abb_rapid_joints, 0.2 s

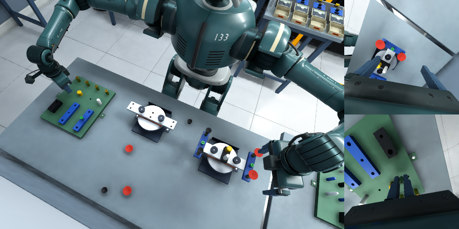R joints 67 85 -77 97 -94 82 27, 387 -493 53, -1 -1 -100, -25 -97 1, 12. L joints 93 70 -75 108 -83 107 -31, 407 346 216, -1 1 -100, 94 33 -1, 110. Torso joints 400. Base. Camera 629 108 757, -44 -15 -89, -43 90 6
T_ROB_R: MoveAbsJ [67.5,84.6,-77.1,97.1,-93.7,81.7,27.1], vmax, fine, tool0;
T_ROB_R: g_MoveTo 11.7;
T_ROB_L: MoveAbsJ [93.3,69.5,-75.5,108.2,-83.1,107.0,-30.7], vmax, fine, tool0;
T_ROB_L: g_MoveTo 110.0;
Set_torso [399.7];
Set_base [0.0,0.0,0.0];

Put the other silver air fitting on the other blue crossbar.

T_ROB_R: MoveAbsJ [72.7,77.0,-79.0,93.6,-94.8,85.8,31.2], vmax, fine, tool0;
T_ROB_R: g_MoveTo 0.0;
T_ROB_L: MoveAbsJ [93.2,69.7,-75.6,108.3,-83.2,106.8,-30.7], vmax, fine, tool0;
Set_torso [401.3];
Set_base [0.1,0.0,0.0];
